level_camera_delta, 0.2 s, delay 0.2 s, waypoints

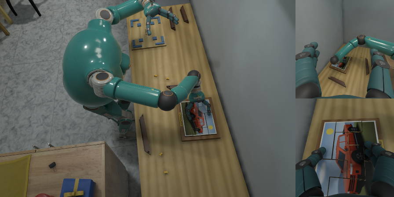R 221 1172 521, 14 71 -69, -99 6 -15, 98, tips 0 -57 145, 12 56 147, -12 59 146. L 21 757 814, 44 15 -89, -90 6 -43, 126, tips 0 75 145, 12 -74 147, -12 -74 147. Base. Camera 1228, -6 87 48, 100 7 0

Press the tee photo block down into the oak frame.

R491501499500500500499t500500500i500500500m500496501 L500499500500500500500 B500500500
